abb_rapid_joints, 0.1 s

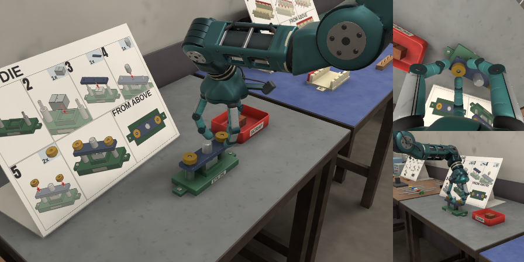R joints -21 18 67 -40 -88 -83, 468 72 76, 0 0 -100, -28 96 0, 40, tips 0 -28 153, 25 14 153, -25 14 152. Torso joints 828. Base. Camera -129 558 549, 70 -49 -52, -57 -82 0
MoveAbsJ [-20.8,17.5,66.7,-39.8,-88.4,-82.9], vmax, fine, tool0;
g_MoveTo 40.3;
Set_thumb [0.0,-28.5,152.5];
Set_index [24.6,14.2,152.8];
Set_middle [-24.7,14.3,152.1];
Set_torso [828.4];
Set_base [0.0,0.0,0.0];

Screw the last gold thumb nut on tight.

MoveAbsJ [-20.7,18.1,65.8,-39.7,-89.3,-81.4], vmax, fine, tool0;
g_MoveTo 26.1;
Set_thumb [0.0,-19.6,150.5];
Set_index [15.4,9.1,149.3];
Set_middle [-16.0,9.1,149.7];
Set_base [0.1,0.0,0.0];
